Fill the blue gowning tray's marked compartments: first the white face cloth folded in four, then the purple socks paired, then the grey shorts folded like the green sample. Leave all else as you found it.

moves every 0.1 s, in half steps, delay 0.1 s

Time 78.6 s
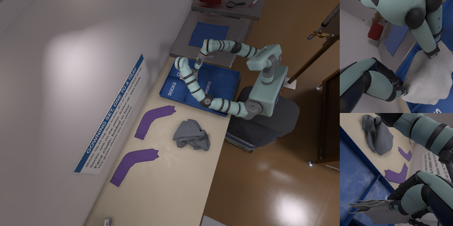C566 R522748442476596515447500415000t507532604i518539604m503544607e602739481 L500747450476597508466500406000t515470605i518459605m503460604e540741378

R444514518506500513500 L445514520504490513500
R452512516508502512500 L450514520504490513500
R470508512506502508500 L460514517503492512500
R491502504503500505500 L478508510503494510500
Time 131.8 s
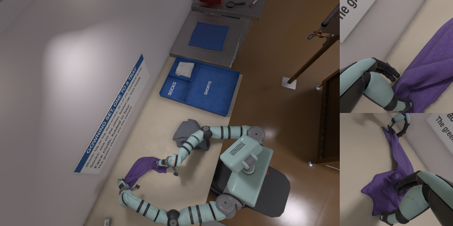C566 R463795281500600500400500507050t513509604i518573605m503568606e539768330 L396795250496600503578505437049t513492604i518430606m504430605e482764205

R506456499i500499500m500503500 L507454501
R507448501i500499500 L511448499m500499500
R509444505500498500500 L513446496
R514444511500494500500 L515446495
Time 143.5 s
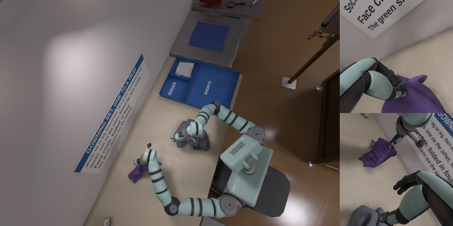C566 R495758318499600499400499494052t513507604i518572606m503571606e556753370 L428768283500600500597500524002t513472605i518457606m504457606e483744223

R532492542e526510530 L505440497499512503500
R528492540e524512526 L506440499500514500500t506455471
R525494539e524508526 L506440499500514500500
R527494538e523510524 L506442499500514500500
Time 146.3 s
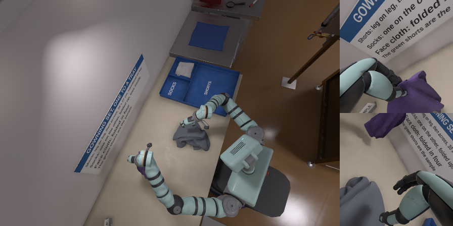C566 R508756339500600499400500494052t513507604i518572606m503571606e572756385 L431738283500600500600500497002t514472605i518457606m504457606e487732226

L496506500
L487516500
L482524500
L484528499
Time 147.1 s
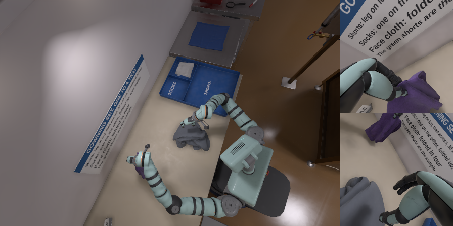C566 R508756339500600499400500494052t513507604i518572606m503571606e572756385 L427749283500600500600500497002t514472605i518457606m504457606e485738224

L538522497
L547522500
L548524499499500498500
L545524496
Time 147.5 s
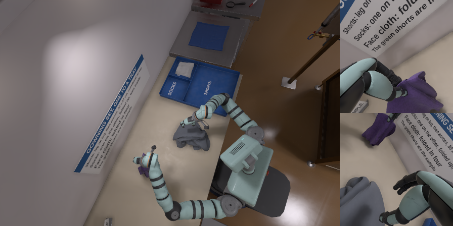C566 R508756339500600499400500494052t513507604i518572606m503571606e572756385 L436755283499600500600501496002t514471605i518457606m504457606e484740216

L541524498
L539526499
L537528498
L537528498
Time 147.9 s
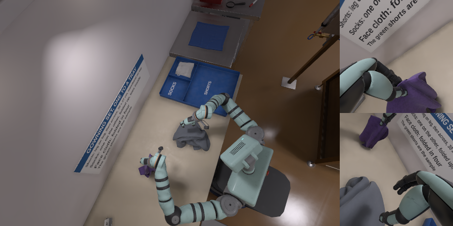C566 R508756339500600499400500494052t513507604i518572606m503571606e572756385 L444762282499600500600501496002t514472605i518457606m504457606e484741211

L537526498
L537526498
L537528498
L535528499
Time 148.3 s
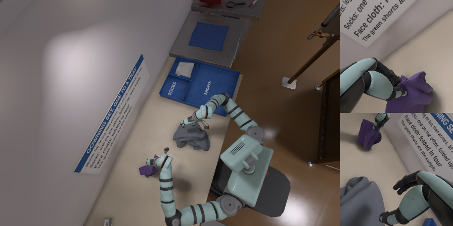C566 R508756339500600499400500494052t513507604i518572606m503571606e572756385 L452769282500600500600500496002t514472605i518457606m504457606e485742208

L536528500
L538528500
L537526498
L537526498
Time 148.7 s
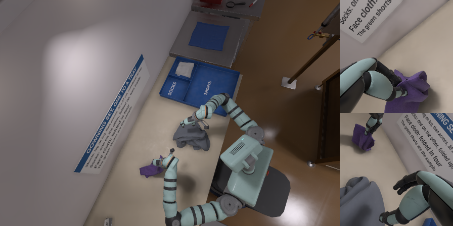C566 R508756339500600499400500494052t513507604i518572606m503571606e572756385 L459776282500600500600500496002t514472605i518457606m504457606e485743206

L537528498
L538530500
L538530500
L537530498
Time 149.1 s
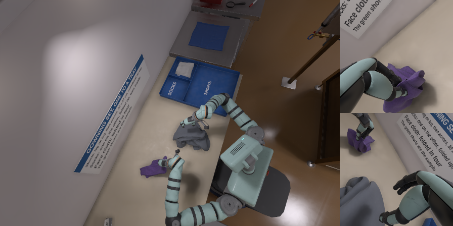C566 R508756339500600499400500494052t513507604i518572606m503571606e572756385 L467783281500600500600500496002t514472605i518457606m504457606e485744206

L537528498
L539526499
L539522499
L541518498
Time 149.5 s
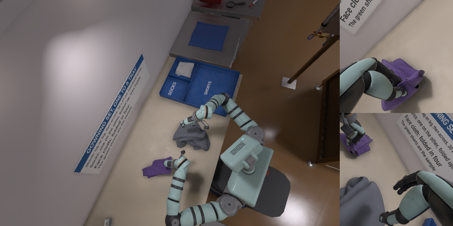C566 R508756339500600499400500494052t513507604i518572606m503571606e572756385 L475790281500600500600500496002t514472605i518457606m504457606e484745206

L541516498
L544512499
L542508500
L539504499
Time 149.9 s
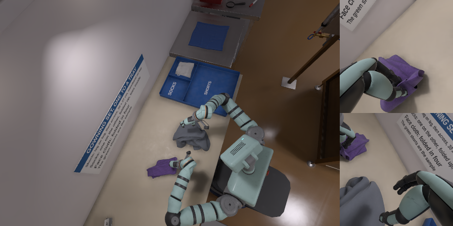C566 R508756339500600499400500494052t513507604i518572606m503571606e572756385 L484793281500600500600500496002t514472605i519457606m504457606e484743209

L532502498
L523500498
L515498499
hold
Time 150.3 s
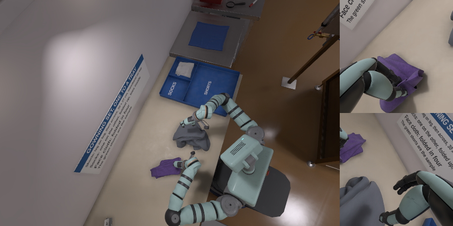C566 R508756339500600499400500494052t513507604i518572606m503571606e572756385 L489794280500600500600500496002t514472605i519457606m504457606e484741211

hold
L502498499
Lt506456473
L504496498t503465482i497522488m501509494
L506496499t501480493i498510495m500504497
L507496501t499499498i499494499m499493499
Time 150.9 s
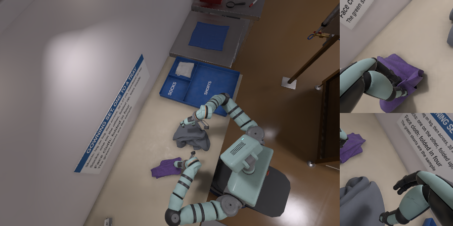C566 R508756339500600499400500494052t513507604i518572606m503571606e572756385 L489794280500600500600500496002t514471605i518456606m506456606e484741211

L506496499500498500500t499507499i500487499m498487499
Lt499515499i500480498m498481499
Lt499519499i500478498m499481500
Lt500511500i500489500m500490500
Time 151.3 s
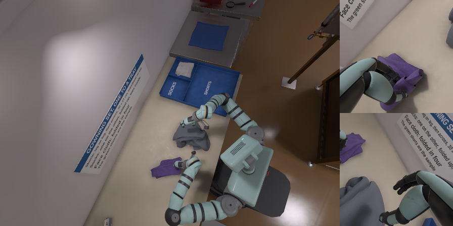C566 R508756339500600499400500494052t513507604i518572606m503571606e572756385 L490794281500600500600500497027t513480604i518440605m503440605e484741212

Lt500504500i500498501
Lm501501500
hold
hold
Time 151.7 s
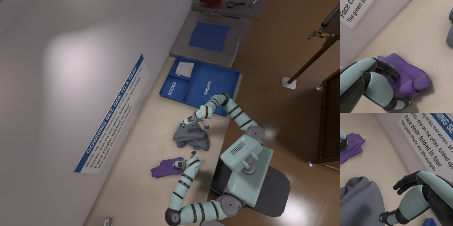C566 R508756339500600499400500494052t513507604i518572606m503571606e572756385 L490794281500600500600500497041t512488604i518434605m504434605e484741212

hold
L503482501500502500500t500501500i500499500m500499500
L504468498t500503500i500497500m500497500
L504454498501504502500e505488491
L504446498501506502500m500497500e507486488
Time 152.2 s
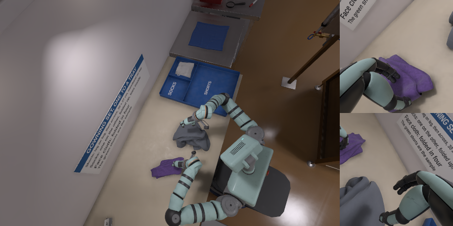C566 R508756339500600499400500494052t513507604i518572606m503571606e572756385 L490790280500600500600500496044t512489604i518432605m504433605e485738210

L502446495500510500500t500502500i500499500e507488483
L499448494500516500500i500499500
L497452488500520500500
L493454481500524500500
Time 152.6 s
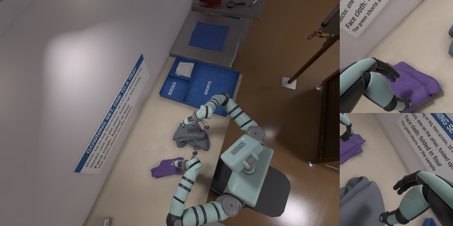C566 R508756339500600499400500494052t513507604i518572606m503571606e572756385 L490778279500600500599500486047t512491604i518431605m504431605e487735205

L490456474500524500500
L487456469500524500500
L484458463500524500500
L482460458500524500500i500499500m500499500
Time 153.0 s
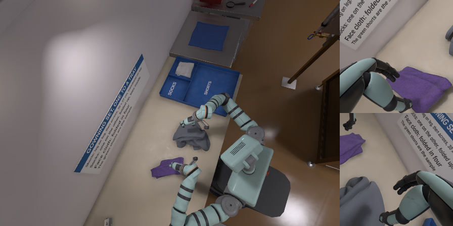C566 R508756339500600499400500494052t513507604i518572606m503571606e572756385 L487769273500600500595500468048t512491604i518431605m504431605e491737192

L476462451500524500500
L474464446498524501500
L472468438498526501500
L468470433500526500500
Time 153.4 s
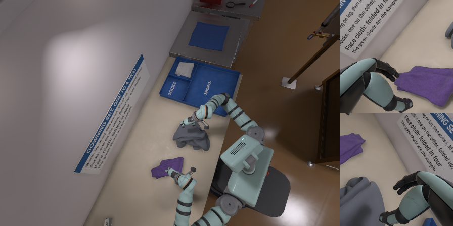C566 R508756339500600499400500494052t513507604i518572606m503571606e572756385 L481761262500600500587500450049t512491604i518430605m504430605e500739176

L465474428500524500500
L464478426500524500500
L465484428498522501500
L467488432498520501500
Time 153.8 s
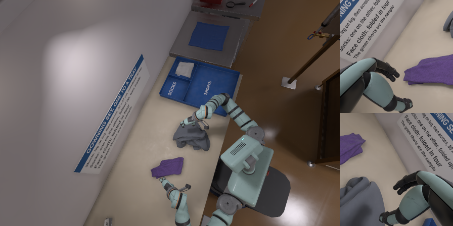C566 R508756339500600499400500494052t513507604i518572606m503571606e572756385 L473757246500600501576500435049t512491604i518430605m504430605e515736163

L472492442498516501500
L479494457499512503500
L490496478
L499496494500502500500
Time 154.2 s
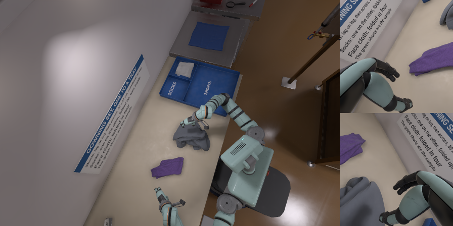C566 R508756339500600499400500494052t513507604i518572606m503571606e572756385 L467755235499600500568501427049t512491604i518430605m504430605e522735160

hold
hold
hold
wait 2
L504498503
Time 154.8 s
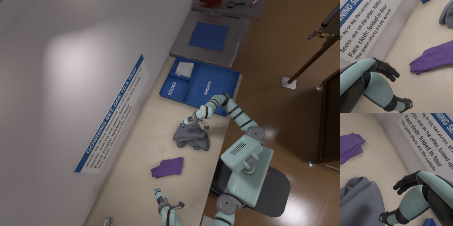C566 R508756339500600499400500494052t513507604i518572606m503571606e572756385 L466755235500600500568500427049t512491604i518430605m504430605e522735160

hold
hold
L503496501
hold
R499496494
